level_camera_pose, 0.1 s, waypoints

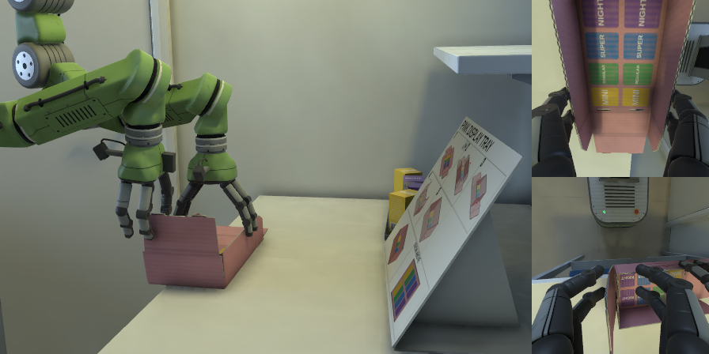R -213 296 1013, -7 99 16, 24 -14 96, 43, tips 18 -29 147, 18 30 147, -18 31 147, -18 -28 146. L -109 345 1155, 0 100 0, -97 0 24, 126, tips 18 74 146, 18 -74 146, -18 -73 146, -18 74 145. Base. Camera 405, -1 21 98, 100 2 0
R447574503493599516524486596043t500500500i500500500m500500500r500500500 L473586539500600500403500524126t500500500i500500500m500500500r500500500 B500500500

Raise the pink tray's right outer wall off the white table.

R445576488493598516524486596042t500499499r500501501 L473587539500600500403500525118t501477506i500544506m500538506r500456506
